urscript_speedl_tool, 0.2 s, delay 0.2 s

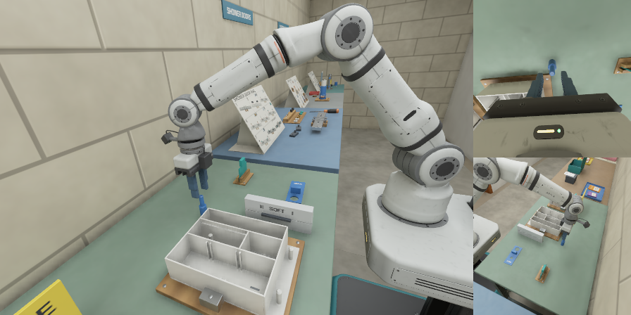R -130 328 519, 0 100 0, 42 0 91, 36. Camera 424, -3 42 91, 100 8 0

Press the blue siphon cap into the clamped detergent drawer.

speedl(in_tool([0.001, -0.002, 0.027, 0.00, 0.00, 0.00]), a=5)
rq_move(172)
